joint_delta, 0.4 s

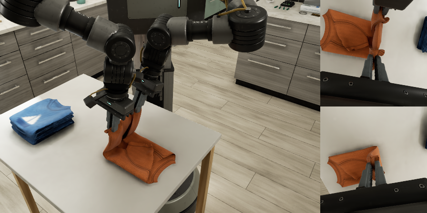R joints 98 17 -118 109 -72 3 42, 449 -182 146, -8 -16 -98, -66 -73 17, 8. L joints 82 -4 -100 114 -67 -29 157, 362 -103 148, 14 -37 -92, -71 -68 17, 7. Torso joints 855. Base. Camera 1139 -123 702, -81 11 -58, 13 99 0

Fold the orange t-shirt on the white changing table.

R509552487571508484557499 L495462504484502505481501 T498 B509500532
